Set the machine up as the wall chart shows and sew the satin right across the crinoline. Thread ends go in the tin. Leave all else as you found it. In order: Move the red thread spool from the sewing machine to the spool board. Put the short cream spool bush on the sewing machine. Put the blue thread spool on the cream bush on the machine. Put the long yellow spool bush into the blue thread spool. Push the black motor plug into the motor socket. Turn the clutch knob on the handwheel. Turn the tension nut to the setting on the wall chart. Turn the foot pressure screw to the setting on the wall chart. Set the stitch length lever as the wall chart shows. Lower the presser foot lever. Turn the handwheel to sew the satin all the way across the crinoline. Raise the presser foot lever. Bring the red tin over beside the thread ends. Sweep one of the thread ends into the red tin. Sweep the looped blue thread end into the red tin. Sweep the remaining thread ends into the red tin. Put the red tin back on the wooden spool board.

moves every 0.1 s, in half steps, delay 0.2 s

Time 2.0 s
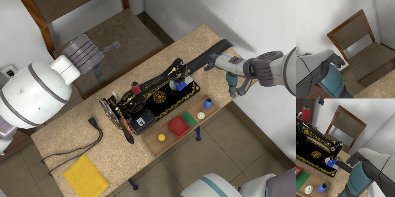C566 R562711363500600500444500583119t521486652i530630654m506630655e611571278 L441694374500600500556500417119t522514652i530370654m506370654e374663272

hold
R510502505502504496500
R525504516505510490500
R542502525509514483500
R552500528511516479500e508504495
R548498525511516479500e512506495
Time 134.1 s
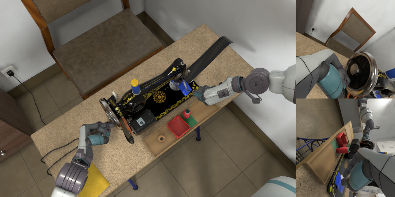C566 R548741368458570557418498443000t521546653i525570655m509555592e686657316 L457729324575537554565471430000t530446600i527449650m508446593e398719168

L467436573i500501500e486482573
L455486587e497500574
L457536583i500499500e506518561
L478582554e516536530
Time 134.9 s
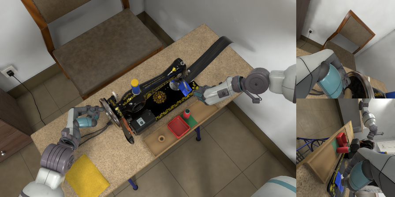C566 R548741368458571557418498443000t521546653i525570655m509555592e686657316 L446725340576538553564470429000t530446600i529454646m508446593e396718181

hold
hold
L512508508i499494503
Li498493503
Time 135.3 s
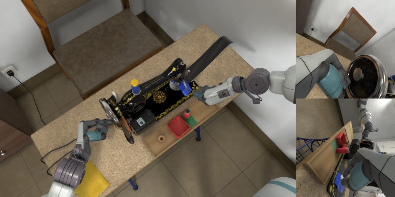C566 R548741367458570557418498443000t521546653i525570655m509555592e686657316 L453734331576537554564471429000t530446600i528453648m508446593e399722172

Li498492503
R501498503 Li498492504
R496490507
R494480513
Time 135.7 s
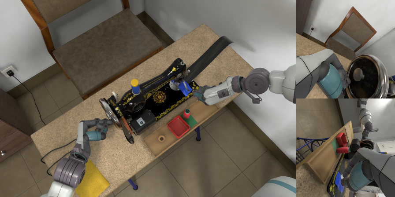C566 R548741368458570557418498443000t521546653i525570655m509555592e686657316 L453734331576537553564471429000t530446600i528453647m508446593e399722172

R493478514
R494482513
R496490509 Li498492504
R499496506
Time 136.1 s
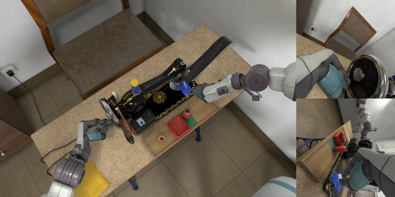C566 R547738369458571557418498443000t521546653i525570655m509555592e686657316 L453734331576537553564471429000t530446600i528453648m508446593e399722172

Li498491504
hold
R501500503 Li498491504
hold
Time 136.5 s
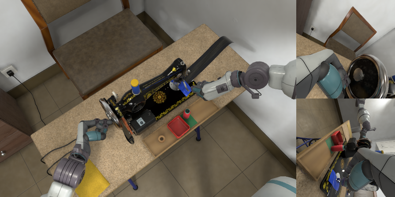C566 R546736370458571557418498443000t521546653i525570655m509555592e686658316 L453734331576537553564471429000t530446600i528452648m508446593e399722172

L517502502
L538482472
L560456447i498492503
L553420459e489478490
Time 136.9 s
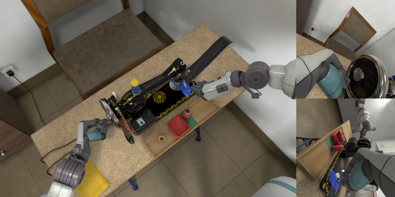C566 R546736370458570557418498443000t521546653i525570655m509555592e686658316 L453734330576537553564471429000t530446600i528450649m508446593e399722172

R504500500 L528394494i499500500e480464522
L493402541i499498501e480468555
L467434575i499499500e486482573
L456486590i500501499e497502574
